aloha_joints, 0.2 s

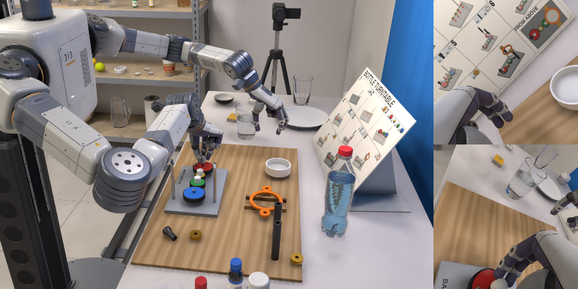R joints 65 25 -83 112 55 -60 21, 439 68 81, 0 0 -100, 41 91 0, 10, tips 15 33 124, 24 59 125, 6 58 125, -10 43 56, -22 42 51. L joints 61 50 -66 99 48 -66 43, 620 238 102, 0 0 -100, -99 10 0, 50, tips 15 -14 124, 24 -80 125, 7 -80 126, -10 -40 66, -21 -39 60. Torso joints 645. Camera 632 -1004 689, -13 88 -46, 99 14 0
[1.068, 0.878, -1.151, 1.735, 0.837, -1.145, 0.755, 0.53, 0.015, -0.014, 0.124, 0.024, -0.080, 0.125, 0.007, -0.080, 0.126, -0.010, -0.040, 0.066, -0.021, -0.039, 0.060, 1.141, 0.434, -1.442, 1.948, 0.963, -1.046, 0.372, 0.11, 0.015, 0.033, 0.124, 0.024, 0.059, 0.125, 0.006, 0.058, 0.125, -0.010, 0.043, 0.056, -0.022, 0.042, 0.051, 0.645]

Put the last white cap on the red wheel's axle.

[1.068, 0.878, -1.151, 1.735, 0.837, -1.145, 0.755, 0.53, 0.015, -0.014, 0.124, 0.024, -0.080, 0.125, 0.007, -0.080, 0.126, -0.010, -0.040, 0.066, -0.021, -0.039, 0.060, 1.137, 0.433, -1.444, 1.947, 0.958, -1.043, 0.373, 0.00, 0.016, 0.043, 0.121, 0.023, 0.054, 0.124, 0.006, 0.053, 0.123, -0.010, 0.043, 0.056, -0.021, 0.041, 0.051, 0.645]
